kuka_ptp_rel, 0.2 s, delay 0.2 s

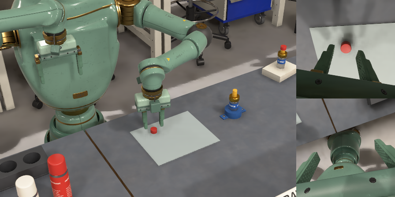R joints 134 32 -93 113 -96 112 -136, 399 -100 255, 0 0 -100, 0 -100 0, 110. L joints 92 39 -85 105 119 -111 -89, 495 167 41, 0 0 -100, 18 98 0, 44. Torso joints 252. Base. Camera 1660 -309 1004, -77 30 -56, 39 92 -3

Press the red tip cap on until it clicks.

L: PTP_REL {A1 -1.29, A2 0.07, A3 0.11, A4 -0.05, A5 -1.95, A6 1.05, A7 -0.63}
